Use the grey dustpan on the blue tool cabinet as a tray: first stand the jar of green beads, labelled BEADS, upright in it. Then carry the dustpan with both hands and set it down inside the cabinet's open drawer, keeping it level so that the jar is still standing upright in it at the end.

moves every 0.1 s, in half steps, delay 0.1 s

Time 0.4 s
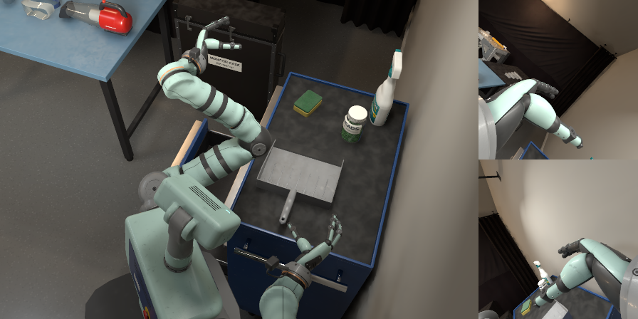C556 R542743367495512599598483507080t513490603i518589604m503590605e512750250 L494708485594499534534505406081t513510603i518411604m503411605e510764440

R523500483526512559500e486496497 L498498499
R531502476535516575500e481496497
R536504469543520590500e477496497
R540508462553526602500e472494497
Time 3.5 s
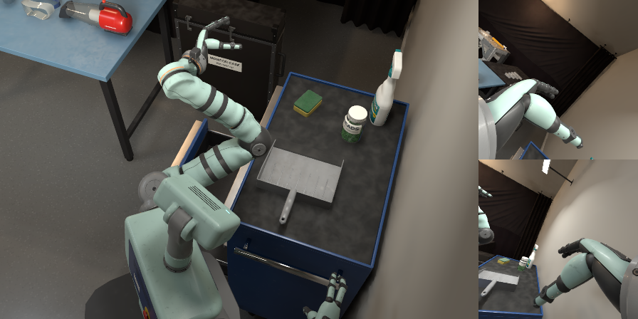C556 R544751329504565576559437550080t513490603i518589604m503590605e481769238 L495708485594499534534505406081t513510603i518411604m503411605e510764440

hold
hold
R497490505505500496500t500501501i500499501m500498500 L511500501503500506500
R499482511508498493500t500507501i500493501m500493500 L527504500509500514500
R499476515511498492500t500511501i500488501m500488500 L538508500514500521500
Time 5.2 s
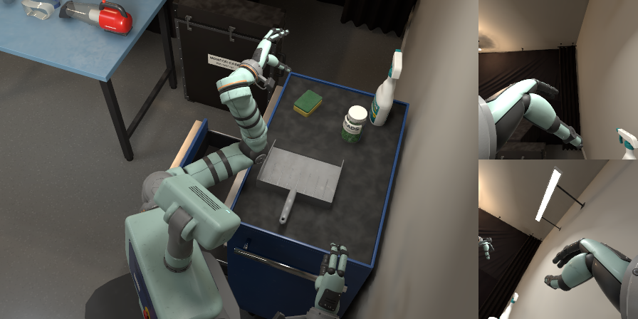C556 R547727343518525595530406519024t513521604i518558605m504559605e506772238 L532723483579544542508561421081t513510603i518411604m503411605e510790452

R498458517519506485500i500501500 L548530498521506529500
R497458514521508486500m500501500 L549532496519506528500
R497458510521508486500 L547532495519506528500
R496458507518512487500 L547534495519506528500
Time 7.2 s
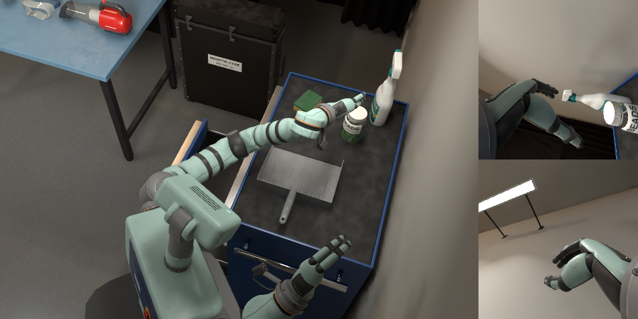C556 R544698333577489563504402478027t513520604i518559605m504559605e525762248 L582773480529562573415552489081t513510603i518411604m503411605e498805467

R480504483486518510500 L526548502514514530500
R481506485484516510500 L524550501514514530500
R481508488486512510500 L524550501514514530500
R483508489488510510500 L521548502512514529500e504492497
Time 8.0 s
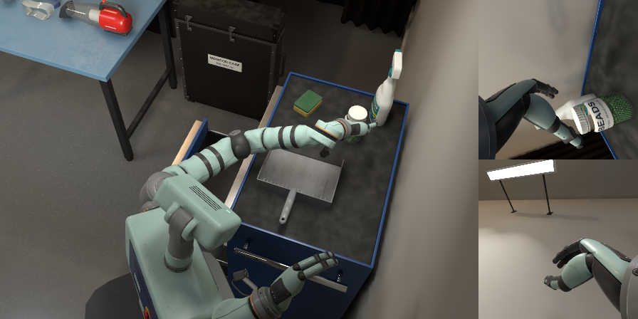C556 R538703327589513545516401497027t513520604i518559605m504559605e527757251 L593796481518557580402510515081t513510603i518411604m503411605e499804466

R491502495495504504500 L504518502503506511500
L500508500502504505500
hold
L497496501
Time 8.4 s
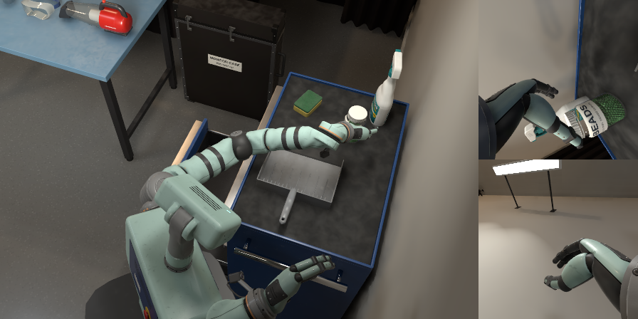C556 R537704326589517542519402500027t513520604i518559605m504559605e527756251 L595800481517556581402500520081t513510603i518411604m503411605e500803465

hold
L496498503
L497508514500504500500
L499520529500510500500
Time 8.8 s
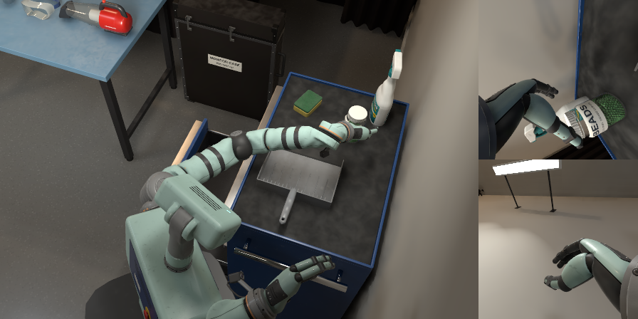C556 R537704326589517542519402500027t513520604i518559605m504559605e527756251 L595800482517556581402500520081t513510603i518411604m503411605e500803465

L502530544498514499500
L504538554497514501500
L504536552497512501500
L506530544498508499500
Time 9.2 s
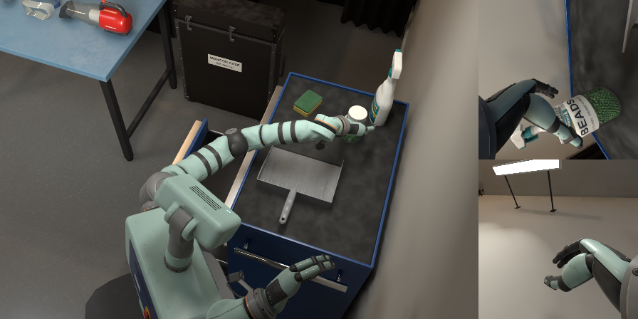C556 R537704326589517542519402500027t513520604i518559605m504559605e527756251 L597808492524557579404500530081t513510603i518411604m503410605e496805469

L505522534
L504514522
L501506512
L498500504
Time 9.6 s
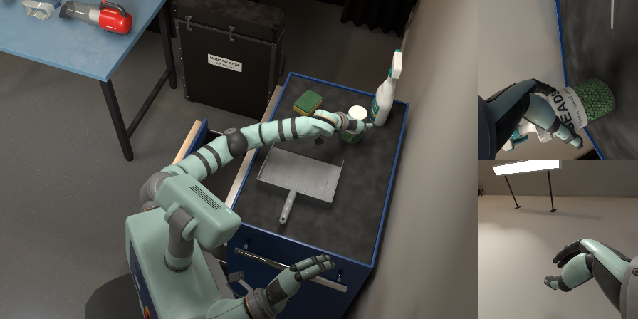C556 R537704326589517542519402500027t513520604i518559605m504559605e527756251 L599813499526557578405500532081t513510603i518411604m503410605e495806469

hold
Lt500498501i500502501m500503500
Lt500492501i500508501m500508500
Lt500489501i500511501m500512500
Lt500488500i500512500m500512500
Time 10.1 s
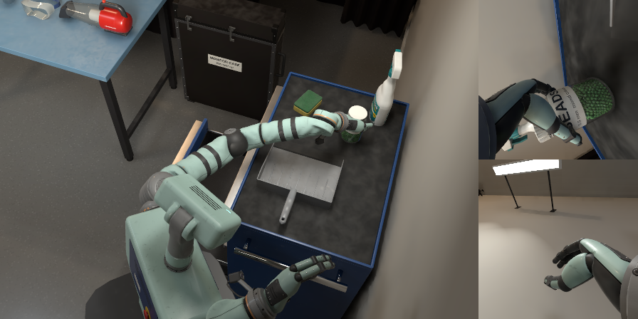C556 R537704326589517542519402500027t513520604i518559605m504559605e527756251 L599813499526557578405500532077t513505604i518417606m503416605e495806469

Lt500497501i500499500m500499500
Lt500486502i500507502m500500501
Lt501472500i499517502m500504500
Lt502466498i499524501m500510500
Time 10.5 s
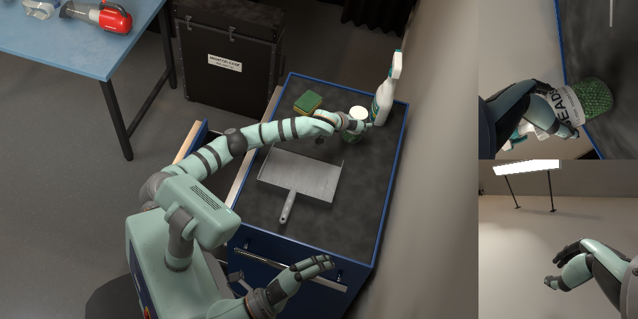C556 R537704326589517542519402500027t513520604i518559605m504559605e527756251 L598813499526557578405501532066t513499605i518419606m503420606e495806469

Li499525500
Lt502468495i499528498m500511498
hold
Lt502468495m500511499
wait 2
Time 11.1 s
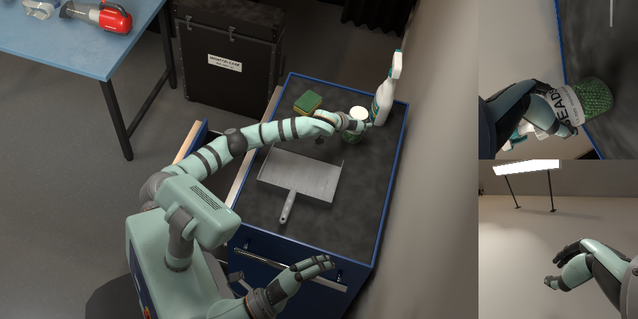C556 R537704326589517542519402500027t513520604i518559605m504559605e527756251 L599814499526557578405501532063t513497605i517421606m503423605e495806469

hold
L496494498
L495492497
hold
hold
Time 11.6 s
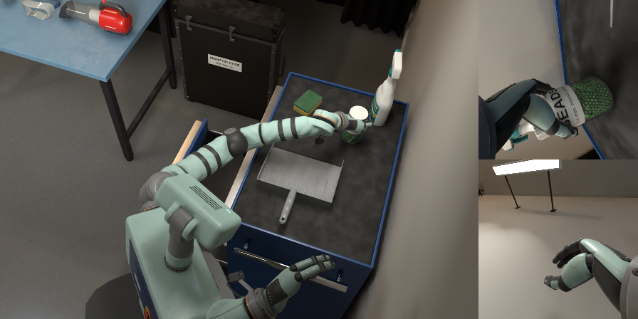C556 R537704326589517542519402500027t513520604i518559605m504559605e527756251 L598813499526557578405500532063t513497605i517421606m503423605e495806470

R479502496492498503500 L495484497500502500500
R462508491484494505500 L491470495
R447510490478490507500 L481460488500504500500
R436514489474490507500 L474454480500506500500i500525499m501509499
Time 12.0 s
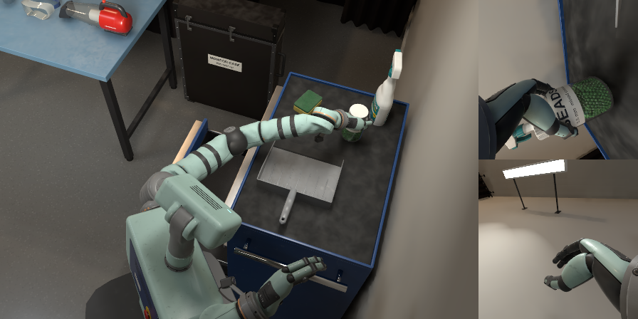C556 R532706325587523543521403509027t513519604i518559605m504559605e526756251 L597809498527557577406500533063t513497605i517421606m503423605e495805470

R436516493471488508500 L464458470500510500500
R442514499469486508500e507472522 L454466458500516500500
R449514507467486507500e510468528 L448476453500518500500
R455514513467488507500 L447486450500518500500
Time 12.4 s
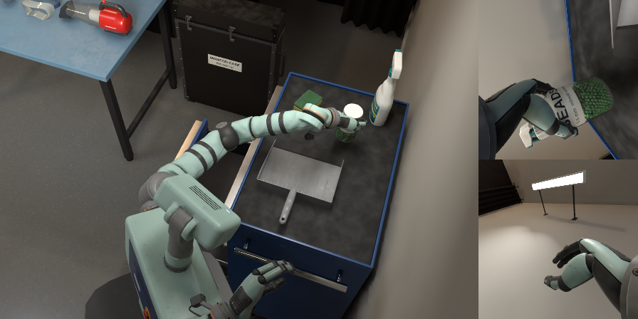C556 R519710324581538545524409533027t513519604i518559605m504559605e526751253 L589801490535557575409500542063t513497605i518421606m504423605e489805475

R462512516467488507500 L447492450500520500500
R470510523466486505500 L445494449499520502500
R478510529467486503500 L445498446499520502500
R484510535469486504500 L446498447499520502500
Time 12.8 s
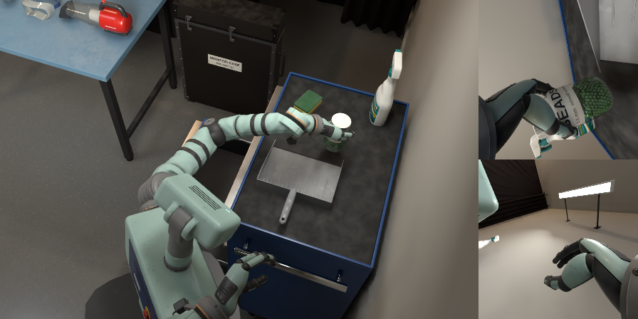C556 R511714329575552541523422558027t513519604i518559605m504559605e526744259 L578800478546556569417500555063t513497605i518421606m504423605e479807481

R492510541469486504500 L445498449497518501500
R498508546467484503500 L445496449498518499500
R505506550468484501500 L446496447500520500500
R512506556469484499500 L445498449499520502500
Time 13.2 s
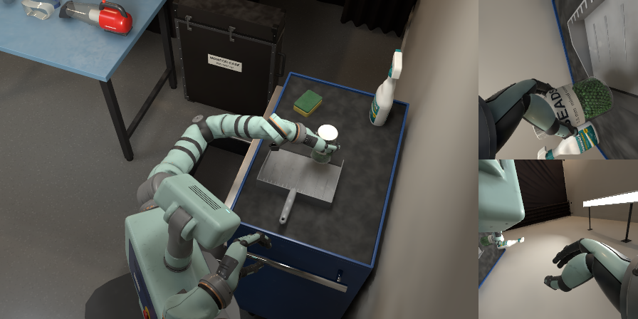C556 R510717338569564534517440578027t513519604i518559605m504559605e529738267 L566800467555556562425500567063t513497605i518421606m504423605e470808485

R518506561469484499500 L445500449499520502500
R525506565469484499500 L447500450499518502500
R533504571470484498500 L452508454499516502500
R538502574470484498500 L457516462499516502500
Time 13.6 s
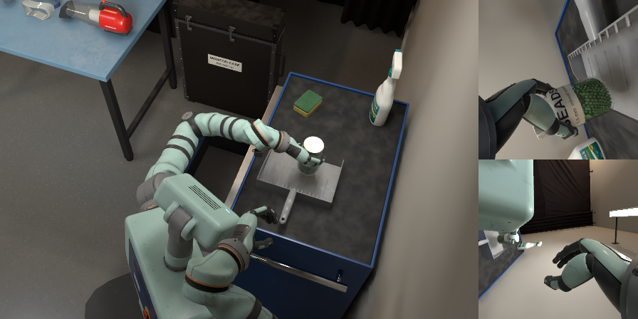C556 R516719353565571525507461592027t513519604i518559605m504559605e534734280 L555801456563556553436500577063t513497605i518421606m504423605e462807488

R540502575472484497500 L467526469498512499500
R540502570475484496500 L476532476498508499500
R537500560479488496500 L485530485499506502500
R531498548484490496500 L491526491
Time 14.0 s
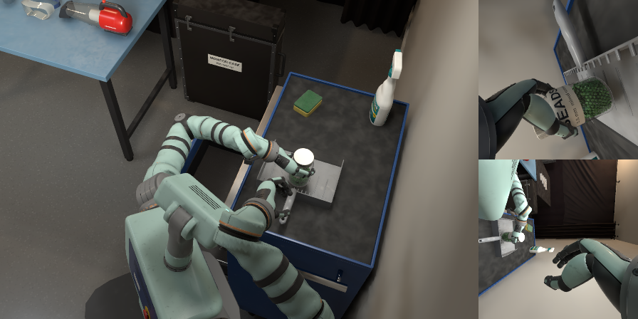C556 R525720369564575517495482598027t513519604i518559605m504559605e541733296 L549808450568556548442501582063t513497605i518421606m504423605e455811489

R523498534490492497500 L495520493
R515498524494496499500 L496514495
R509498509496498498500 L497506496
R500498500
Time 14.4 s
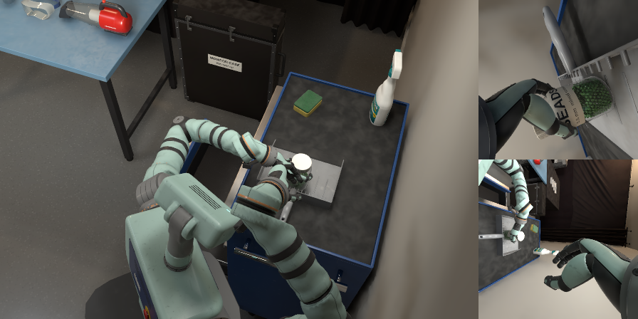C556 R530720377564576514490490599027t513519604i518559605m504559605e543734305 L548812449568557547443500582063t513497605i518421606m504423605e453814488

hold
hold
hold
hold
R498496495
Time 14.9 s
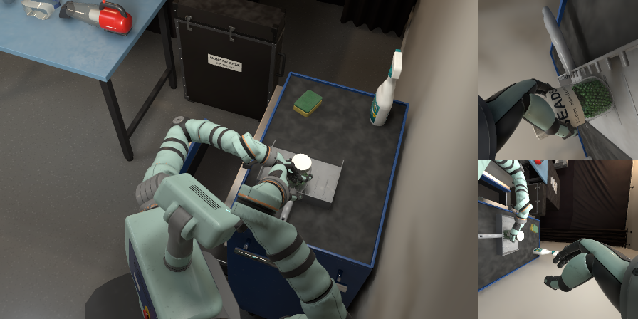C556 R530720377564575514490490599027t513519604i518559605m504559605e543734306 L548813449567557547443500582063t513497605i518421606m504423605e453814488

R499496493
hold
R500498496 Lt503467496
hold
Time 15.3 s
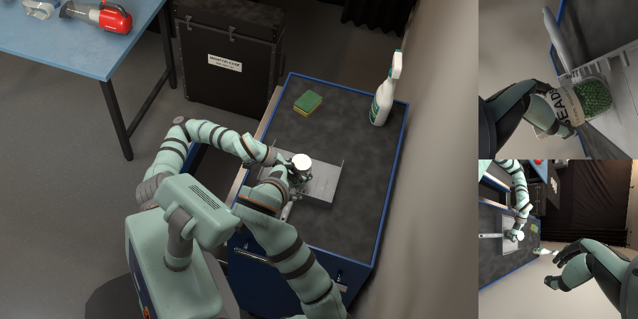C556 R530720376564575514490490599027t513519604i518559605m504559605e543734305 L548813449567557547443500582063t513497605i518421606m504423605e453814488

hold
Lt502483500i499513501m500505500
Lt499500500i500500501m500501500
Lt500501500i500499500m500499500
Lt500501500i500499500m500498500
Lt500501500i500499500m500498500
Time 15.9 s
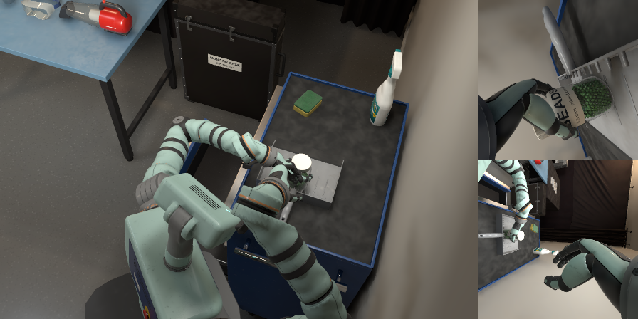C556 R531720376564575514490490599027t513519604i518559605m504559605e543734305 L548812449567557547443500582067t513500605i518419606m504421605e453814488

Lt500502500i500498500m500497500
Lt500509499i500493499m500491500
Lt500511498m500491500
hold
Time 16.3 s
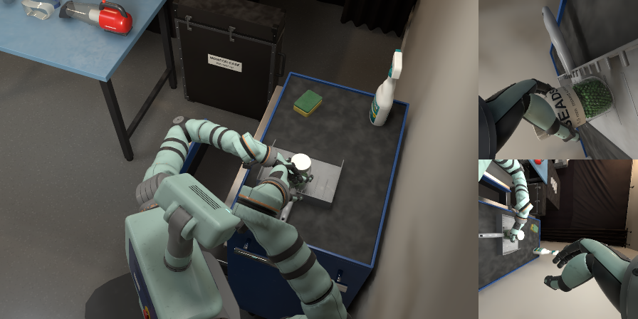C556 R531720376564575514490490599027t513519604i518559605m504559605e543734305 L548813449567557547443500582079t513506604i518414605m504415606e453814488

Lt500503499
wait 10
L499498497
hold
hold
hold
L499496497
R498500499 L497494496
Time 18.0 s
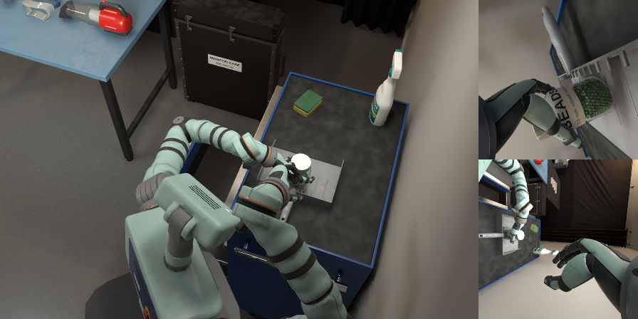C556 R531720376564575514490490599027t513519604i518559605m504559605e543734305 L548813449567557547443500582081t513511603i518411604m504411606e453814488

R505510512495494502500 L489486487e504500500
R515522528488490505500 L480474478
R527538548485486508500 L466462471495498504500
R534550561480480508500 L452456466490498511500
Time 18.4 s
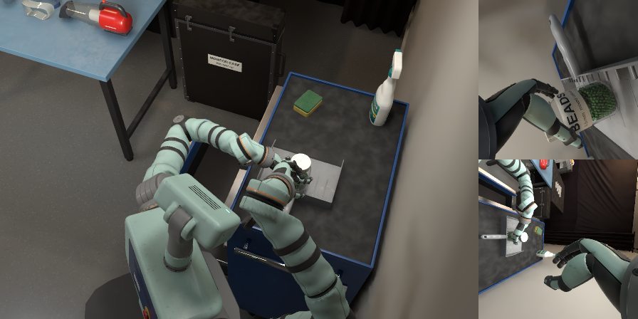C556 R533724381561578513485496599027t513519604i518559605m504559605e545736308 L545809446567557547442500582081t513511603i518411604m504411606e454813488

R536560564479476509500e536550566 L449468473484496517500
R538564565481476510500e535558568 L451484486482494522500t500492502i499505501m500502500
R540568566484476510500 L458498498478492525500t500487502i499511501m500508500
R539570563484476510500 L464508508478492525500t500484501i500514501m500511500
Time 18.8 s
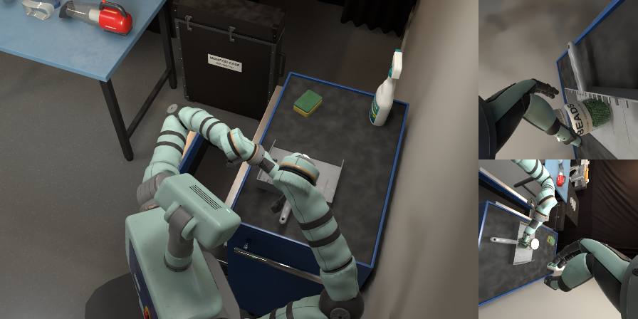C556 R542739396553584510467509594027t513519604i518559605m504559605e552745322 L534804442556571542439502579081t513507604i518414605m504412605e451801491

R539570559487476511500 L468512513478490525500i500511500m500511500
R538572556490476511500 L473514517479488523500t500491500i500510500m500511500
R540576553493476510500 L476514524480486521500t500489500i500510500m500512500
R539578550496476512500 L479512527482484522500t500487500i500511500m500512500
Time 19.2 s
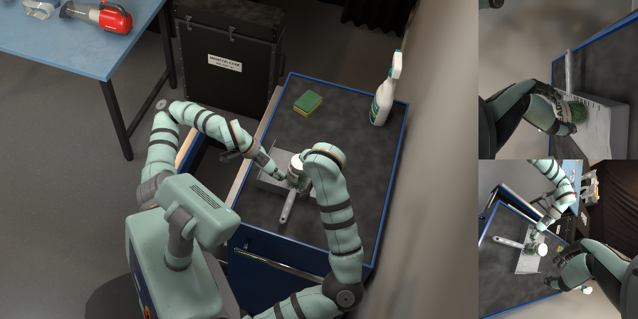C556 R551756410543590511449515585027t513519604i518559605m504559605e557759334 L527808445539586533432503573052t513492605i518430606m504426606e443795491

R539578547498476512500e506578544 L482512531484480521500i500510500m500512500e480490499
R540580544501478512500 L486512536485478519500t500497500i500506500m500506500
R540584541504478513500 L490510540486476518500t500497500i500503500m500506500
R538586536506478514500 L496510543487474516500t500494499i500505499m500502499
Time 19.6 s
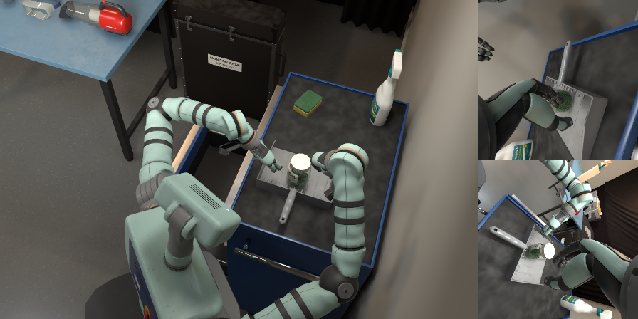C556 R560775422531594516433509574027t513519604i518559605m504559605e558775343 L523812453520594526421500562030t513482605i518440606m504438606e437792491

R540586532508480515500 L499510545488474514500t500498500i500501500m500502500
R539586529512482515500 L504512545486476513500
R535586523515482515500 L506512544486478510500
R533582519515484515500 L506512541486480509500i500499500
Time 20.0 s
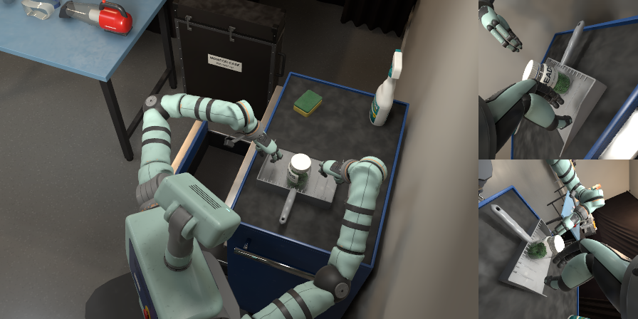C556 R568795430516595527422495562027t513519604i518559605m504559605e558790348 L523816464505598517411497546026t513479605i518442606m504440605e434790491

R527570514516488513500 L507510535489482508500
R523558508515490510500 L507508531491484504500
R519544503511492508500 L504504522492488503500
R511530501508494506500 L503502515495492502500
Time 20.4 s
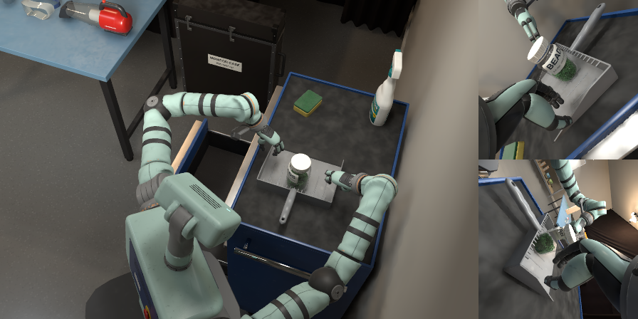C556 R574810433503592539417481553027t513519604i518559605m504559605e556799351 L525818472499600508406496534027t513480605i518441606m504441606e435791491

R503514499 L501500507499496502500
hold
hold
R498496495
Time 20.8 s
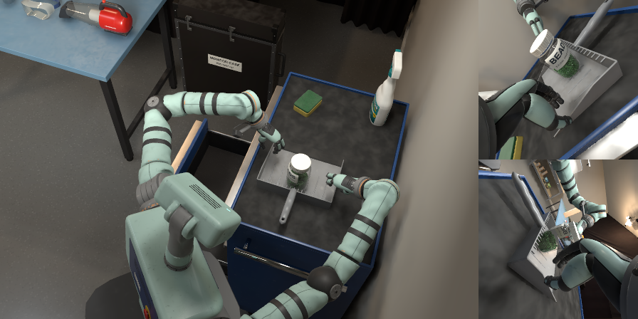C556 R575814434500591541417478551027t513519604i518559605m504559605e555801352 L525819473497600507405495532027t513480605i518441606m504441606e435792491

hold
hold
R497510496 L499510497
R495524497 L500524496
R495530497 L498532495500498500500
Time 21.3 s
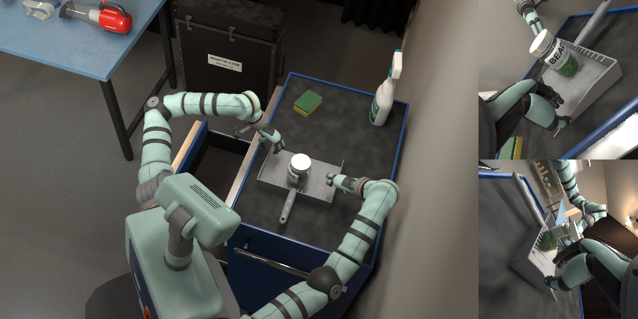C556 R575815434501591541417478551027t513519604i518559605m504559605e555801351 L525820473497600507405495532027t513480605i518441606m504441606e435792491

R496532498 L497532496
R497528496 L496528498
R497522496 L497520496
R497510496 L499510497
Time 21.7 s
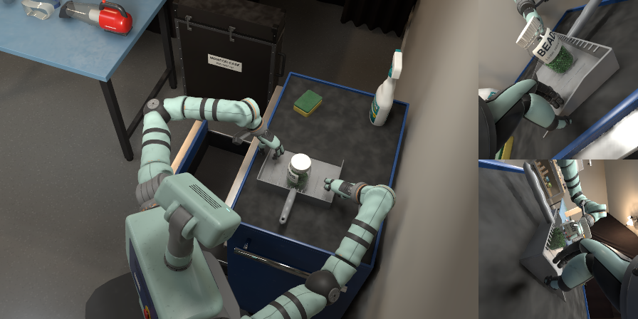C556 R575823434501591541417478551027t513519604i518559605m504559605e554806351 L525828473497600507405495531027t513480605i518441606m504441606e434795491

hold
hold
Rt500503500i500498500m500497500 Lt500496500i500503500m500503500
Rt500505500i500495500m500495500 Lt500494500i500505500m500506500
